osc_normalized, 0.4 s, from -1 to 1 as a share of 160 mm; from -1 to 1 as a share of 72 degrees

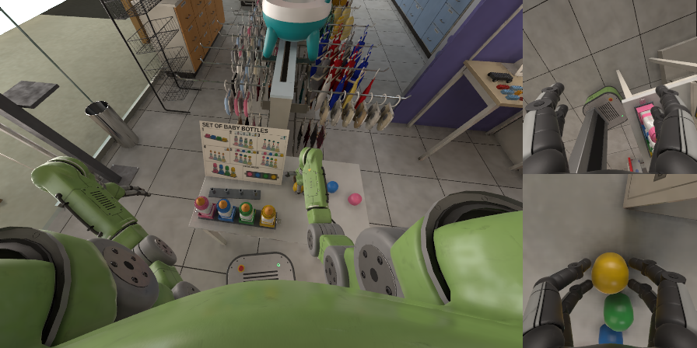R 479 -233 29, -1 0 -100, 100 -6 -1, 53, tips 19 -34 147, 18 35 146, -18 35 146, -18 -35 147. L 354 471 216, 0 0 -100, 83 -56 0, 126, tips 18 74 147, 18 -74 147, -18 -74 147, -18 74 147. Base. Camera 99 -5 845, 50 -4 -87, -8 -100 0

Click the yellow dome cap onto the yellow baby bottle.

[0.000, -0.002, -0.046, 0.000, 0.000, 0.000, 0.56, 0.000, 0.037, 0.000, 0.000, -0.034, 0.000, 0.000, -0.034, 0.000, 0.000, 0.034, 0.001, 0.000, 0.000, 0.000, 0.000, 0.000, 0.000, -1.00, 0.000, 0.000, 0.000, 0.000, 0.000, 0.000, 0.000, 0.000, 0.000, 0.000, 0.000, 0.000, 0.000, 0.000, 0.000]
